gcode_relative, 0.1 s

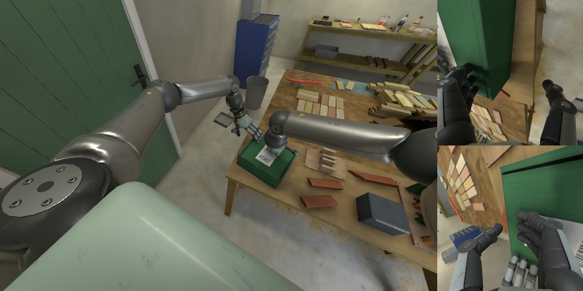R 668 18 119, 65 -11 -75, -74 14 -66, 24, tips 0 -22 145, 23 19 146, 0 19 146, -23 19 146. L 677 176 79, 9 -41 -91, 16 90 -40, 120, tips 0 69 145, 23 -70 145, 0 -69 146, -23 -67 147. Base. Camera 121 41 670, 55 32 -77, 50 -86 0

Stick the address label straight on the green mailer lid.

T1 G91 G1 X-0.9 Y-0.9 Z0.5 A0.0 B0.0 C0.0 S26.1
T2 G91 G1 X0.0 Y0.0 Z0.0 A0.0 B0.0 C0.0 S104.7
T2 M100 (index) 0.0 0.3 1.1
T2 M100 (middle) 0.0 1.8 0.0
